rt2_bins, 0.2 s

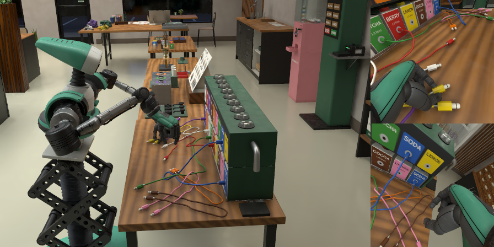R 470 -330 263, 1 -1 -100, 98 -18 1, 14, tips 15 27 124, 15 67 125, 6 43 74, -10 40 66, -22 39 60. L 397 248 14, -28 -37 -88, -76 65 -4, 5, tips 19 -29 124, 17 -54 125, 7 -44 64, -10 -41 57, -22 -41 52. Base. Camera 480 -1735 875, 3 93 -36, 100 -4 -2

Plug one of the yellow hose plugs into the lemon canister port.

0 128 128 128 128 128 128 218 128 128 128 128 128 128 128 128 128 128 128 128 128 128 128 130 126 149 129 129 132 255 128 128 128 128 128 128 128 127 127 128 127 127 128 128 128 128 128 128
